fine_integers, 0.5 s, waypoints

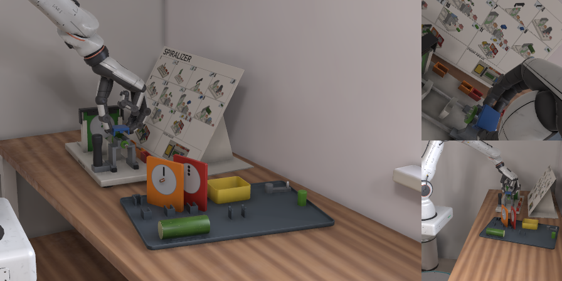R 521 437 962, -10 -2 -100, 99 3 -10, 38, tips 21 38 176, 33 97 177, 8 97 177, -15 61 79, -31 59 73. Base. Camera -22 -1246 1450, 42 86 -29, 90 -43 2
52110,43727,96172,-21460,-22127,1215,3805,2053,3769,17609,3346,9719,17734,845,9689,17744,-1475,6076,7928,-3125,5942,7262,0,0,0

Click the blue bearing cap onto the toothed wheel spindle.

52471,43554,95972,-21481,-22060,1166,2309,2230,6579,16801,3179,8283,17363,792,8090,17149,-1432,6069,7922,-3005,5877,7334,0,25,0
